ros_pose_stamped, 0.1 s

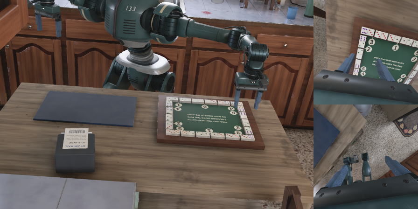R 364 -203 1063, 0 0 -100, 0 -100 0, 110. L 233 695 970, 0 0 -100, 54 -84 0, 64. Base. Camera 1454 1059 1647, -74 -46 -50, -56 83 7
right_pose: {position: {x: 0.3639, y: -0.2027, z: 1.0626}, orientation: {x: -1.000, y: 0.000, z: 0.000, w: 0.000}}
right_gripper: {position: 0.1100}
left_pose: {position: {x: 0.2332, y: 0.6946, z: 0.9702}, orientation: {x: 0.959, y: 0.282, z: 0.001, w: 0.000}}
left_gripper: {position: 0.0640}
base: {forward: 0.0000, left: 0.0000, turn_left: 0.000}

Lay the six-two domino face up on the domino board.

right_pose: {position: {x: 0.3639, y: -0.2027, z: 1.0624}, orientation: {x: -1.000, y: 0.000, z: 0.000, w: 0.000}}
left_pose: {position: {x: 0.2181, y: 0.6591, z: 0.9992}, orientation: {x: 0.959, y: 0.282, z: 0.000, w: 0.002}}
left_gripper: {position: 0.0654}
